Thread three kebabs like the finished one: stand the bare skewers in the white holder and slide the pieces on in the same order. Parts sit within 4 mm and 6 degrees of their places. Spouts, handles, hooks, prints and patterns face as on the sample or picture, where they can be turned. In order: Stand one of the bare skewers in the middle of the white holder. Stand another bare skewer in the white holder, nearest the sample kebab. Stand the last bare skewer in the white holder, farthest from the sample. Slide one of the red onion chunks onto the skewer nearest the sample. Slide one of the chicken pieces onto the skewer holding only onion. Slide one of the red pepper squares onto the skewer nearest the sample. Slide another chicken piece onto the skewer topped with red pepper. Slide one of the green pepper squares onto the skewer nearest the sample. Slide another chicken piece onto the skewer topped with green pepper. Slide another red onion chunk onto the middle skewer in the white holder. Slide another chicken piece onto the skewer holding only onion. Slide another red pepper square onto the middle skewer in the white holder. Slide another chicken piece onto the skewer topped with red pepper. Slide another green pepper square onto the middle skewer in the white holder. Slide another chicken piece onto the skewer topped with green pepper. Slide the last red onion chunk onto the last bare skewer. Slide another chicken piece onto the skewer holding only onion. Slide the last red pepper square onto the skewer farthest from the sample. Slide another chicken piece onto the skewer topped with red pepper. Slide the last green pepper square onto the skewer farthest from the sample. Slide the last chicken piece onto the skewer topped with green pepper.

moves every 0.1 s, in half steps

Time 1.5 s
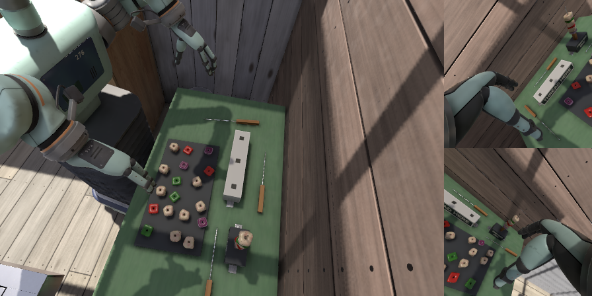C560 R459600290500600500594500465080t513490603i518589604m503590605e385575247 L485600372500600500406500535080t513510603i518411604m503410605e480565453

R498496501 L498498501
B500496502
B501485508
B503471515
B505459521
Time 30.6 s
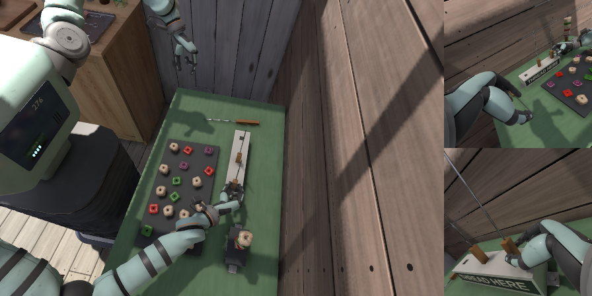C560 R518668312520527594598500479010t514524604i513556605m505538553e427643235 L474630404485590460406500534019t513483604i512438606m506464562e395562451

Ri500505500m500498506
Rm500499506
Rm500500505
Ri500501500
Rt500499500
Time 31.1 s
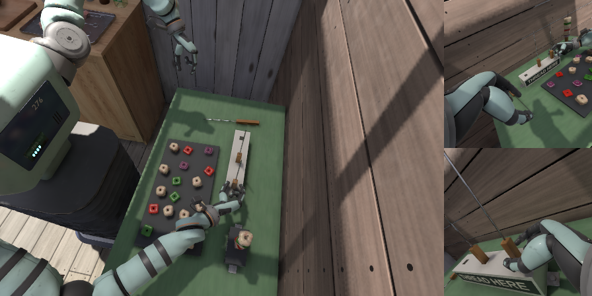C560 R518668312520527594598500479019t513518604i513561605m505536562e427643235 L474630404485590460406500534019t513483604i512438606m506464562e395562451

hold
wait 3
R490482476 L505506485503508493500e517518509
R483464452498500501500 L515514470507514489500e533530515
R470444443489498502500 L523522456510520485500
R460424442480494502500 L529528447511526484500
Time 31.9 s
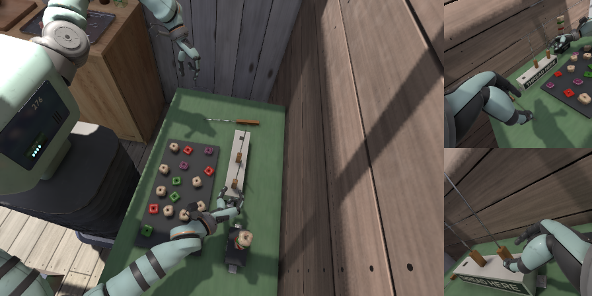C560 R515661304520531593598500479019t513517604i513561605m505536562e423639226 L478634399488593465410504543019t513483604i512438606m506464562e401566454

R453414445474492504500 L531530446512528481500
R451410450472492503500 L532530448512528481500
R449408451471490501500 L530530449512528481500
R453408449469490502500 L530530454511528479500
R459406448468492505500 L532530460511528479500
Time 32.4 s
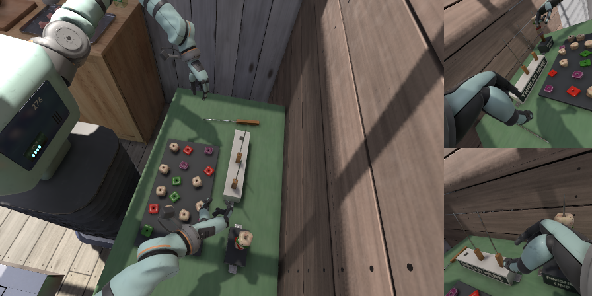C560 R503638288513555582599498486019t513517604i513561605m505536562e417615208 L487643385497598478426512567019t513483604i512438606m506464562e419579455

R464408445470492504500 L533532466512526481500
R471408440470490504500 L536532474512526481500
R477408439468490505500 L538530482512528481500
R482408436468492505500 L540532490512528481500
R487408436470492504500 L542532496512528481500
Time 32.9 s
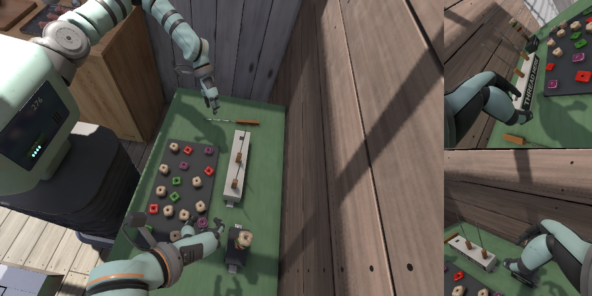C560 R496615271505577563600498494019t513517604i513562605m505536562e410590201 L499653379509599489449515585019t513483604i512438606m506464562e432592451

R491410435470492504500 L542532503514526480500
R492414437472492503500 L543532509511526479500
R492428449476494503500 L545532517511528479500
R493448462482496501500 L547532523514528480500
R497472479488498500500 L547532528514528480500
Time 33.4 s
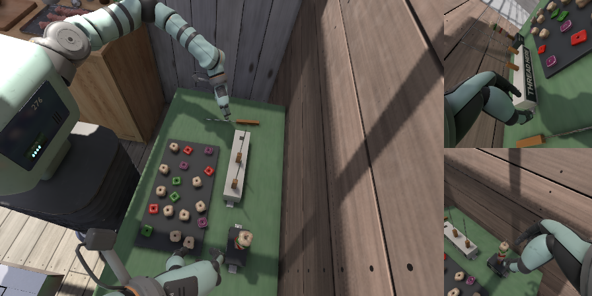C560 R494595256500590544600500500019t513517604i513562605m505536562e408578202 L512663383525597495476511597019t513483604i512438606m506464562e439604447

R499490494496498500500 L548532529512526481500
L548532529512526481500
L546530530512526481500
L536524525511522484500
L525516518509516488500
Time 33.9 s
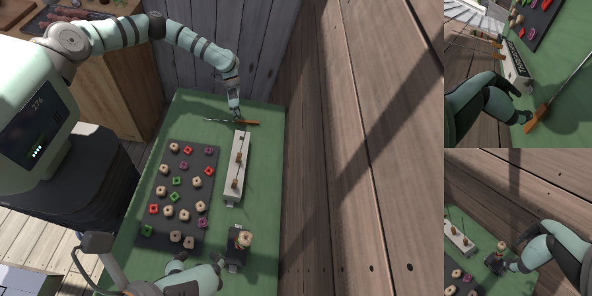C560 R495595255499591542600500501019t513517604i513562605m505536562e408577203 L525672391539592497502502600019t513483604i512438606m506464562e445615441

L512506509
hold
hold
hold
L497496499499500498500
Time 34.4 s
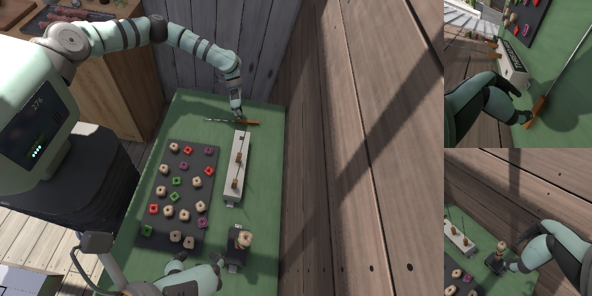C560 R494595255499591542600500501019t513517604i513562605m505536562e408577203 L527673392542591498505500600019t513483604i512438606m506464562e446616439

L502506499
L509522499
L511532498500498500500
R497496499 L508534498
L504532500502498499500t500494500i500507500
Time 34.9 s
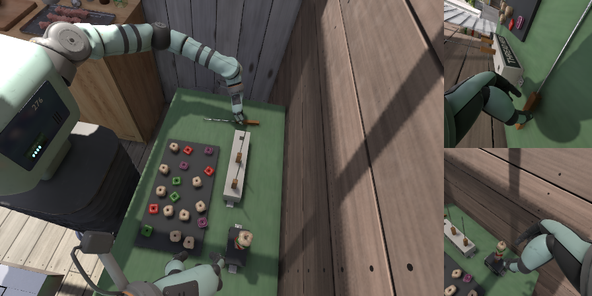C560 R495595255499591542600500501019t513517604i513562605m505536562e408577203 L530681391542591497505501600019t513483604i512438606m506464562e447621436

L500528500t500489500i501512500
L497518499t500488500i501512500
Lt501496499i501505499
Lt500500499i500503500
Lt501494498i501508497m500500499
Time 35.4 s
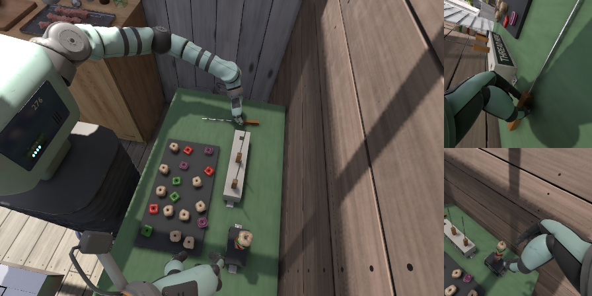C560 R494594255499591542600500501019t513517604i513562605m505536562e408577203 L530685392542591498504500600006t513475604i513448606m506464562e447624435

Lt501488496i502514495m500500497
Lt502483495i503516494
Lm500500497
Lt501484495m500500497
hold
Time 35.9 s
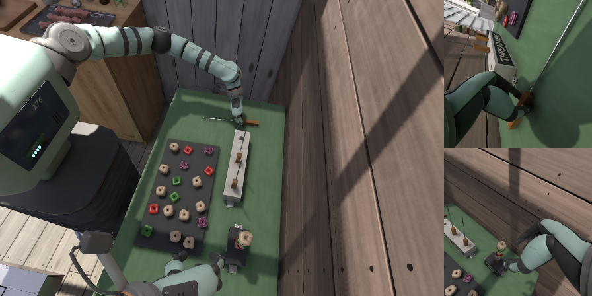C560 R494594255499591542600500501019t513517604i513562605m505536562e408577203 L530685392542591498504500600003t513473604i515450605m506463558e447624435

Lm500500497
hold
hold
Lt503485495m500500498
L499496498
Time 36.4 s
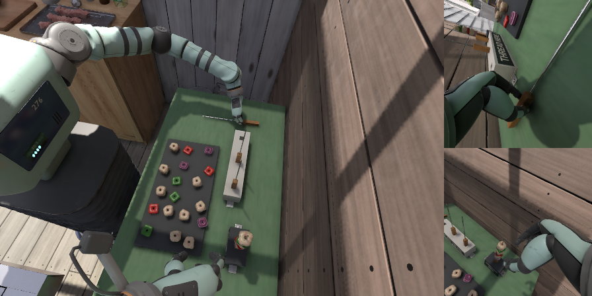C560 R494594255499591542600500501019t513517604i513562605m505536562e408577203 L530685391542591498504500600004t512473604i515450605m506463555e447624435

hold
Lm500499498
hold
hold
L497476499496496505500
L498456501491492508500
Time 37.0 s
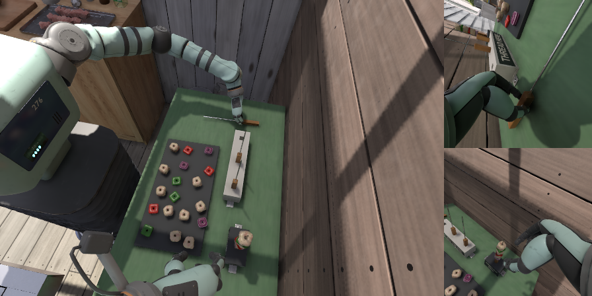C560 R494594255499591542600500501019t513517604i513562605m505536562e408577203 L530683391541591498503501600004t513473604i515450605m506462553e448623435

L500454500487486513500
L500458500483482518500
L499460498480480521500
L500462496478480522500
L499464494477478521500
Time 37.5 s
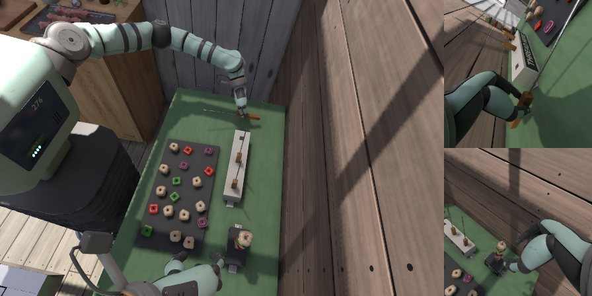C560 R494594255499591542600500501019t513517604i513562605m505536562e408577203 L530672391526596488485517597004t513473604i515450605m506462553e448619436

L498466492479478520500
L497468488479480520500
L496470486480480521500
L495472484480480521500
L496472481479480520500t503485495e497510499
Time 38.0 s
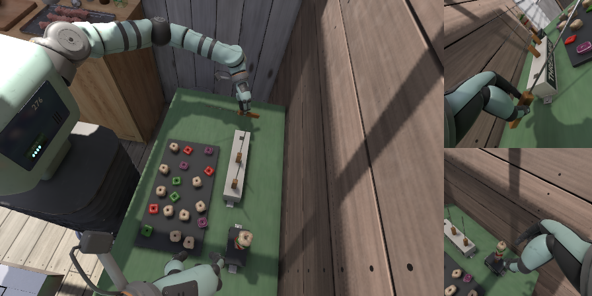C560 R494594255499591542600500501019t513517604i513562605m505536562e408577203 L529664387511596473461530587004t513473604i515450605m506462553e448617437

L494474478479480520500e496518498
L493478476479480520500
L494478475479478520500
L493480474479478520500
L492480472477480521500e496514500
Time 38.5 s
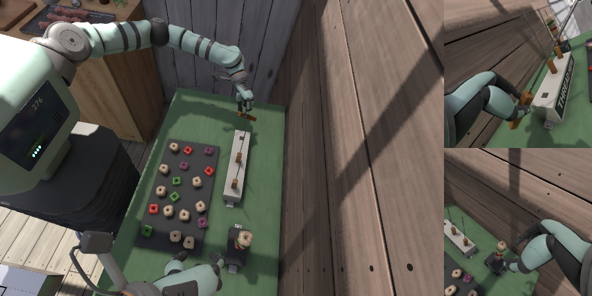C560 R494594255499591542600500501019t513517604i513562605m505536562e408577203 L528659380501589455439536570004t514473604i515450605m506462553e446619438

L492480472477480521500e496516500
L493480474480480521500
L492480475480480521500
L491480473479478520500
L491482470479478520500
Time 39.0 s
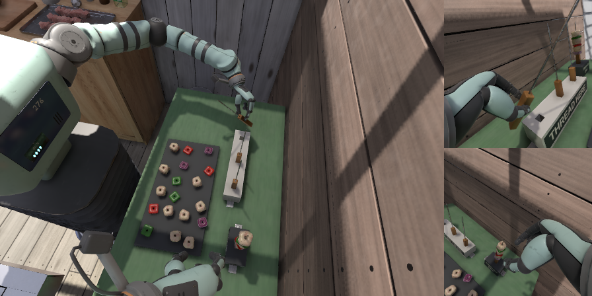C560 R494594255499591542600500501019t513517604i513562605m505536562e408577203 L526654372495578438419534549004t514473604i515450605m506462553e444619440

L491482470479480520500
L492480472479480520500
L492480472479480520500
L490484471479480520500
L491496477483484515500
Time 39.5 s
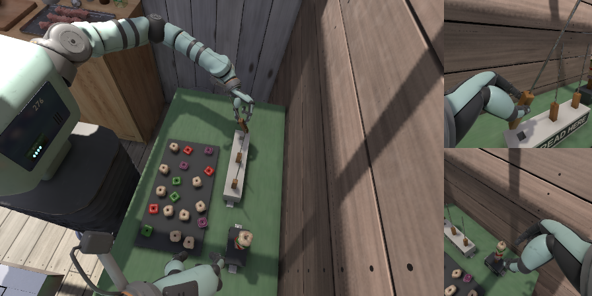C560 R495594255499591542600500501019t513517604i513562605m505536562e408577203 L525649363495563422406524526004t514473604i515450605m506462553e444617441

L493508485490490511500t504485495
L495506491
L498500497498498501500
hold
hold
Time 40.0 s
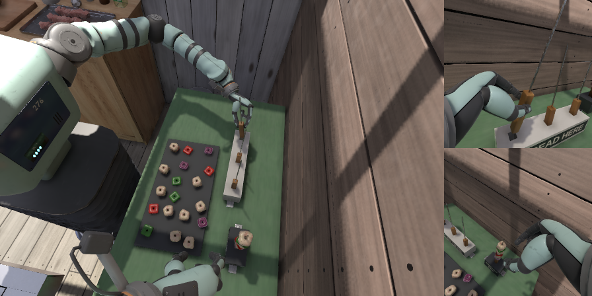C560 R495594255499591542600500501019t513517604i513562605m505536562e408577203 L524651361496559419404521520004t516473604i515450605m506462553e444617441

L496504500504502495500
L497512502506502491500t500485495
L497514502505502490500
L497512502504502491500
L498508501
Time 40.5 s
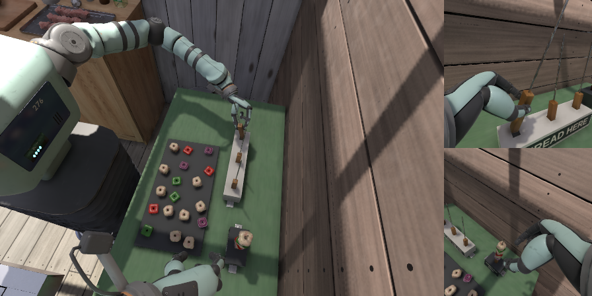C560 R494594255499591542600500501019t513517604i513562605m505536562e408577203 L524654361499562422406526522004t515473604i515450605m506462553e443620441

L497508499
L490504495
L486500492
L491500496498500504500
L501502502495500510500
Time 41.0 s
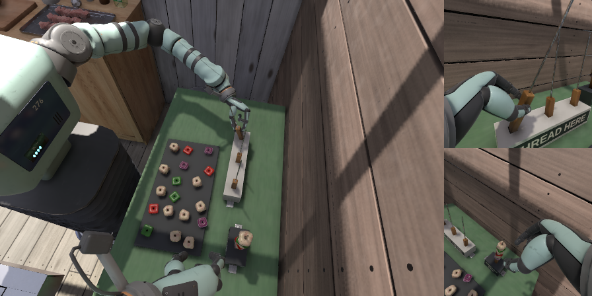C560 R494594255499591542600500501019t513517604i513562605m505536562e408577203 L523656360498562421406526522004t515473604i515450605m506462553e442621441

L512506509488500519500
L517506513485500521500
L511504510489500513500
hold
L497496499
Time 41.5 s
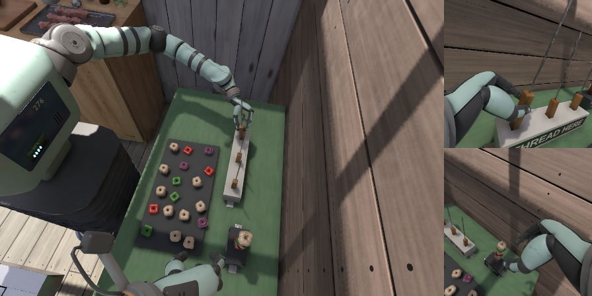C560 R495595255499591542600500501019t513517604i513562605m505536562e408577203 L526658362491554416403515520004t515473604i515450605m506462553e444625438

hold
L498496501498500501500e500510493
L504502502497500507500e502518487
L509508506493500511500
L510514508491500512500
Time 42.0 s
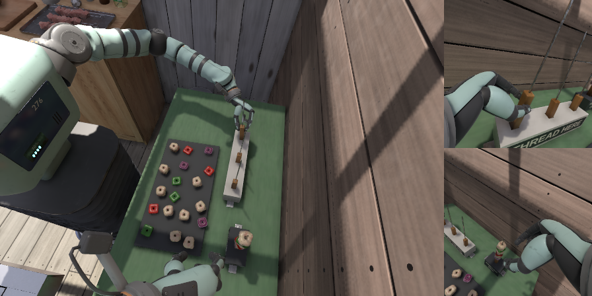C560 R494595255499591542600500501019t513517604i513562605m505536562e408577203 L526659363488551415403511520004t515473604i515450605m506462553e444628436

L509520506491500512500
L505530504e501536474
L499536503e496542474
L497530499e497532479
L497518499
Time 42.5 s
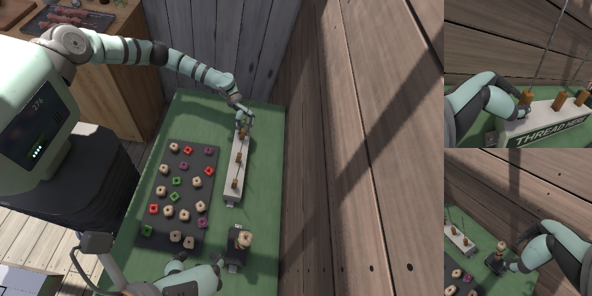C560 R494594255499591542600500501019t513517604i513562605m505536562e408577203 L528667364485546413402507520004t515473604i515450605m506462553e444636431

L497508499
hold
Lt499485495
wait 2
Lt498490497i500509497
Lt497505502i498491502m500501503
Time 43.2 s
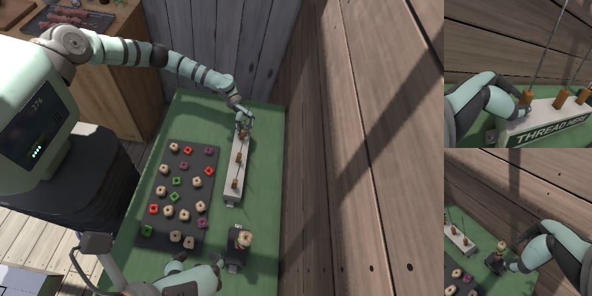C560 R494594255499591542600500501019t513517604i513562605m505536562e408577203 L528668364486546413402507520004t516473604i515450606m506462553e443637430

Lt497521502i498474501m500500505
Lt498534500i499465499m500502506
Lt499530498i500472497m500501507
Li501485497m499500505
Lt500509497i500494498
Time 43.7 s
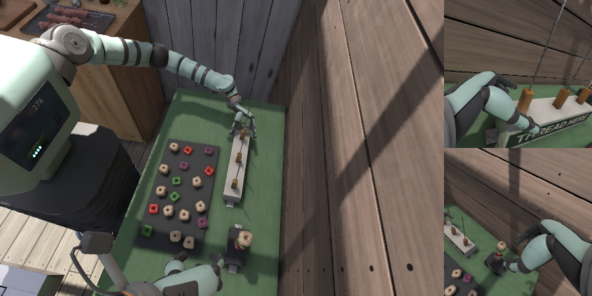C560 R494594255499591542600500501019t513517604i513562605m505536562e408577203 L528668364485547413402507520055t513506604i513413605m505464561e443637430

Lt500504499m500499501
hold
hold
hold
hold
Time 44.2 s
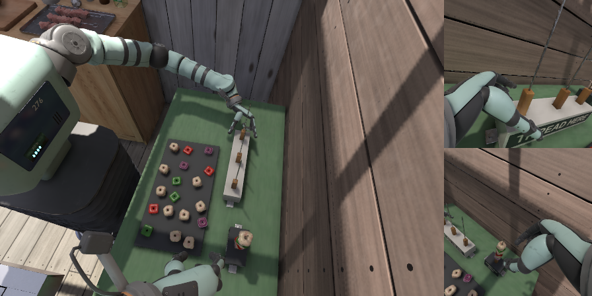C560 R494594255499591542600500501019t513517604i513562605m505536562e408577203 L528668364485547413402507520060t513510603i513412604m505463562e443637430

hold
hold
hold
hold
L499494505i500501500
L501482525t500494501i500506501
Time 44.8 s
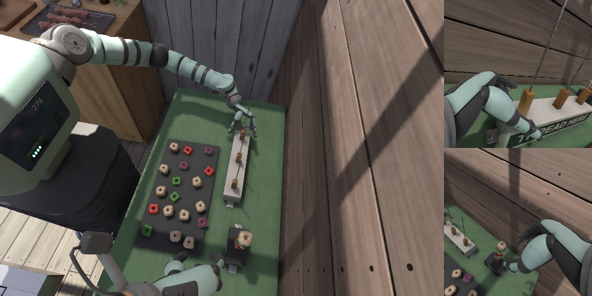C560 R494594255499591542600500501019t513517604i513562605m505536562e408577203 L528668365485547413402507520059t513510603i513414605m505463562e443637430

L497468542502500499500t500491500i500511495e491490517
L465452535509500499500t500488495i500510491e474472546
L430440519518502499500t500487488i500508488
L409438504521504497500t500489487i500508489
L402444492523504495500t500491491i500503494
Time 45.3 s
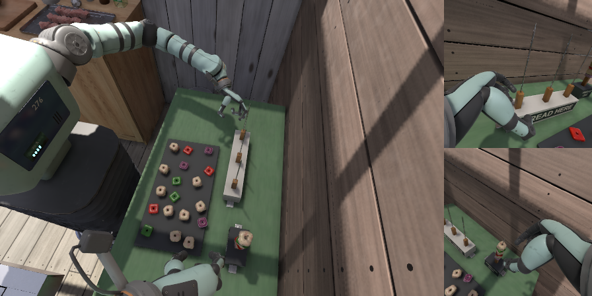C560 R494594255499591542600500501019t513517604i513562605m505536562e408577203 L513655371486558420402506521031t513491593i513431593m505463562e435625445

L398456478526504496500t500497496i500503497
L398476466527506498500t500500499i500500499
L405500455527506498500t500499500i500502500
L412522443527506498500
L424542436525506499500
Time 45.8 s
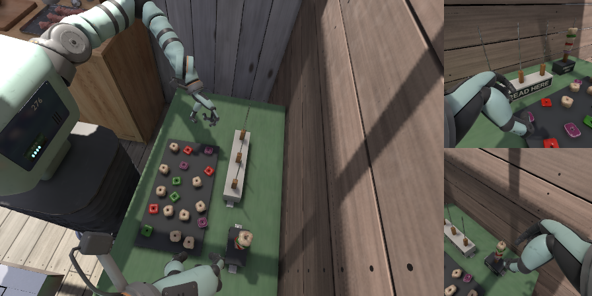C560 R494595255499591542600500501019t513517604i513562605m505536562e408577203 L489655360485577438404503526027t513488591i513433591m505463562e431602452

L439556434524504497500
L447562432523502495500
L451562434521502497500
L460552445519502496500
L468538459514502496500
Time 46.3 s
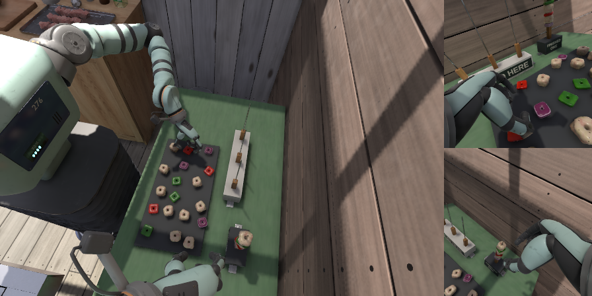C560 R495595255499591542600500501019t513517604i513562605m505536562e408577203 L476672343487588454404501529027t513488591i513434592m505463562e438625443

L481520476
L494504494503500501500
hold
hold
L498498501
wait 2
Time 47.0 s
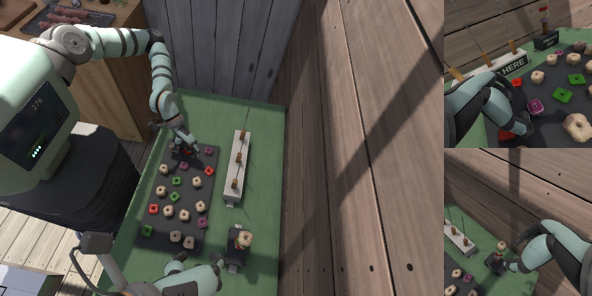C560 R494594255499591542600500501019t513517604i513562605m505536562e408577203 L475674341487589456404500529027t513488591i513434592m505463562e439629439

L497500502
hold
L498498501
hold
hold
L494510487500502500500
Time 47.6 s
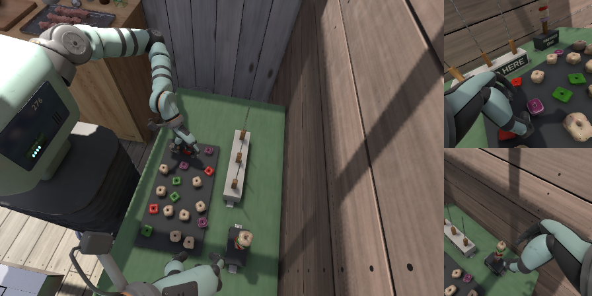C560 R494594255499591542600500501019t513517604i513562605m505536562e408577203 L475674341487589457404500529027t513488591i513434592m505463562e439629440

L491522473500504500500
L491528473
L494530478499502498500t500497500i500503500
L493530485t501495500i501505500
L496526493500502500500i501505500
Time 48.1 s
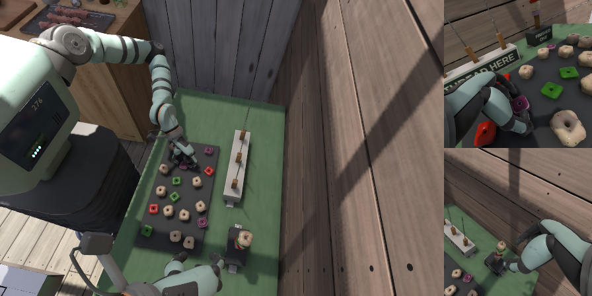C560 R494594255499591542600500501019t513517604i513562605m505536562e408577203 L473683335486589457405500531022t513485591i514437592m505463562e439637434

L496512498i501505500
L497502499i500505500
L498498501t500499500i500505500
Lt500498500i500505500
Lt500496500i500505500
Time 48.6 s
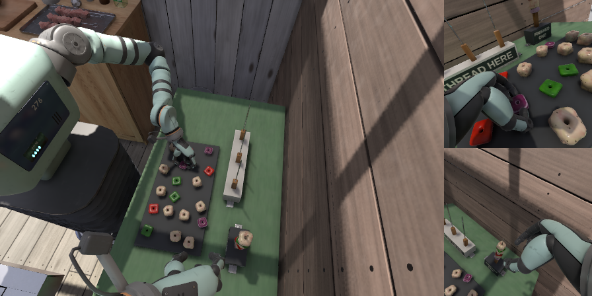C560 R494594255499591542600500501019t513517604i513562605m505536562e408577203 L473684335485589457405500532015t514482591i514444592m505463562e439639434

Lt500498499i500502499
Lt500495498i501505497m500500498
Lt501491497i502508496m500500497
Lt501490497i502509496
Lt501489496i502512495m500500497
L498492501
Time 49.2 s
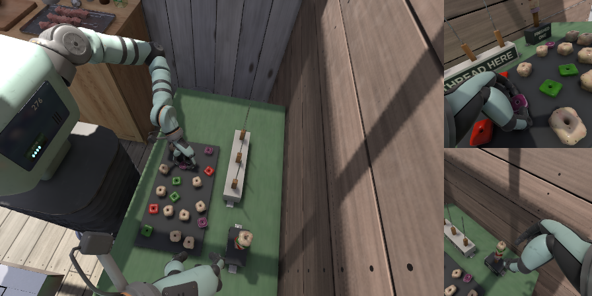C560 R494594255499591542600500501019t513517604i513562605m505536562e408577203 L473684335485589457405500532013t514480591i515444592m505463559e439638434

L500470500500498500500m500500497
L503442498500496500500
L517418494500496500500t500491497i501510496m500500497
L532406490500496500500t500495498i501507498e548444490
L546404487500496500500m500500498
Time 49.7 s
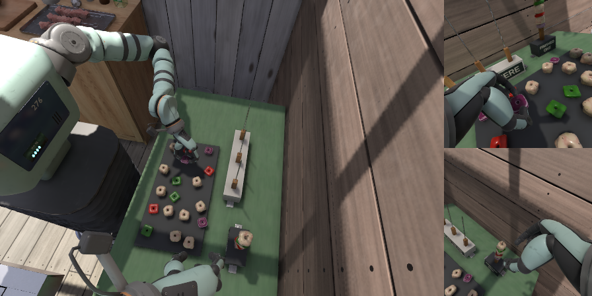C560 R494594255500591542600500501019t513517604i513562605m505536562e408577203 L477668334487589456404500529013t514480591i514444592m505463555e446630433

L555406483500496500500m500499498
L559408481500496500500i501507497
L559410481499496498500
L559410481499494498500
L557410482500494500500
